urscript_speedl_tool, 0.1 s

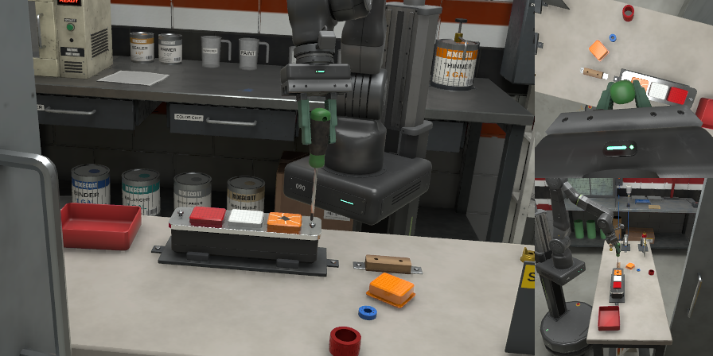R 101 307 1008, 9 92 -38, -97 0 -25, 32. Base. Camera 546, 2 36 93, 100 -5 0

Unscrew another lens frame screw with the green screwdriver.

speedl(in_tool([-0.006, 0.001, -0.005, -0.57, 0.00, 1.33]), a=5)
rq_move(255)
set_base([0.000, 0.000, 0.00])
